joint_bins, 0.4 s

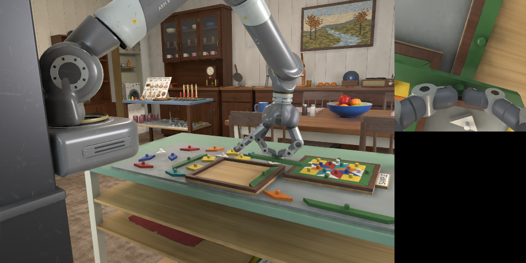R joints 34 46 17 91 -25 55 -138, 616 -201 80, -1 9 -100, -32 94 8, 4, tips 0 -15 158, 30 126 156, 0 12 160, -30 126 156. Torso joints 738. Base. Camera -268 -619 357, 75 64 -19, 64 -77 -4

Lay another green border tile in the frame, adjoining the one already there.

103 125 132 136 130 120 155 0 128 128 128 128 128 128 128 128 128 128 128 128 128 128 128 128
